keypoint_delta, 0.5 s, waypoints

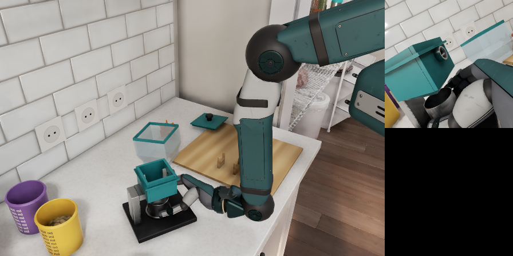R -79 572 589, -91 29 -29, -34 -15 93, 51, tips 15 10 125, 21 77 125, 4 74 126. Base. Camera 613, 0 52 85, 100 0 0

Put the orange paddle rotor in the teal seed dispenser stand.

R502500500502502493496499509t500500500i500508500m500511500 B500500500
